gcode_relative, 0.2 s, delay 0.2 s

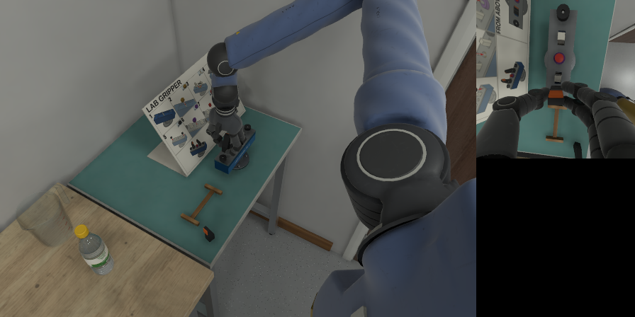R 310 -787 145, 1 -11 -99, -84 53 -7, 17, tips 0 -19 176, 15 19 178, -15 21 178. Base. Camera 313 60 1071, -4 -65 -76, -100 5 0

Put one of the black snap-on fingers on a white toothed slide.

G91 G1 X1.5 Y-0.9 Z-0.5 A0.0 B0.0 C0.0 S2.2
